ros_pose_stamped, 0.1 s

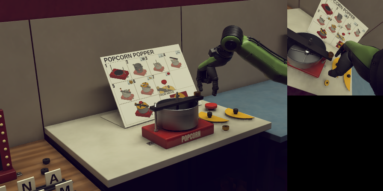R 552 -415 157, 0 0 -100, 55 -84 0, 38, tips 15 10 125, 15 83 126, 6 44 74, -10 40 66. Base. Camera 703 892 528, 6 -96 -28, -100 -5 -5
pose: {position: {x: 0.5517, y: -0.4153, z: 0.1572}, orientation: {x: 0.958, y: 0.286, z: 0.000, w: 0.001}}
gripper: {position: 0.0382}
thumb: {thumb_x: 0.0152, thumb_y: 0.0103, thumb_z: 0.1247}
index: {index_x: 0.0153, index_y: 0.0833, index_z: 0.1258}
middle: {middle_x: 0.0063, middle_y: 0.0437, middle_z: 0.0738}
ring: {ring_x: -0.0099, ring_y: 0.0405, ring_z: 0.0656}
base: {forward: 0.0000, left: 0.0000, turn_left: 0.000}

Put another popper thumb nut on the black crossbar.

pose: {position: {x: 0.5498, y: -0.4192, z: 0.1730}, orientation: {x: 0.959, y: 0.282, z: 0.005, w: 0.009}}
gripper: {position: 0.0344}
thumb: {thumb_x: 0.0152, thumb_y: 0.0133, thumb_z: 0.1247}
index: {index_x: 0.0153, index_y: 0.0803, index_z: 0.1258}
middle: {middle_x: 0.0063, middle_y: 0.0439, middle_z: 0.0737}
ring: {ring_x: -0.0099, ring_y: 0.0403, ring_z: 0.0649}
base: {forward: 0.0000, left: 0.0000, turn_left: -0.001}
